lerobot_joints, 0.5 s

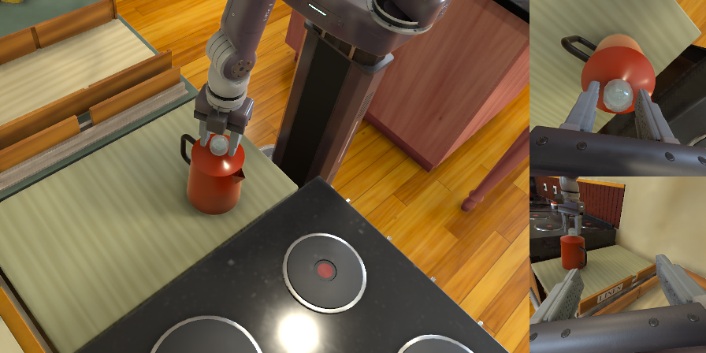R joints 88 77 -8 118 -131 -81 155, 233 -351 283, 71 70 -7, 68 -66 33, 94. L joints -14 37 33 96 0 14 42, 407 98 185, 1 0 -100, -47 88 -1, 47. Torso joints 888. Base. Camera 835 505 930, -48 -32 -81, -71 69 15
{"right_j1.pos": 87.6, "right_j2.pos": 76.8, "right_j3.pos": -7.7, "right_j4.pos": 118.0, "right_j5.pos": -131.4, "right_j6.pos": -81.3, "right_j7.pos": 155.4, "right_grip.pos": 100, "left_j1.pos": -14.4, "left_j2.pos": 36.6, "left_j3.pos": 33.0, "left_j4.pos": 96.2, "left_j5.pos": 0.4, "left_j6.pos": 13.6, "left_j7.pos": 42.2, "left_grip.pos": 50, "t1.pos": 888.5, "forward.pos": 0.0, "left.pos": 0.0, "turn_left.pos": 0.0}

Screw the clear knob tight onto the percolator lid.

{"right_j1.pos": 87.6, "right_j2.pos": 76.8, "right_j3.pos": -7.7, "right_j4.pos": 118.0, "right_j5.pos": -131.4, "right_j6.pos": -81.3, "right_j7.pos": 155.4, "right_grip.pos": 100, "left_j1.pos": -14.5, "left_j2.pos": 36.4, "left_j3.pos": 33.3, "left_j4.pos": 96.1, "left_j5.pos": 0.6, "left_j6.pos": 13.5, "left_j7.pos": 105.1, "left_grip.pos": 50, "t1.pos": 888.5, "forward.pos": 0.0, "left.pos": 0.0, "turn_left.pos": 0.0}
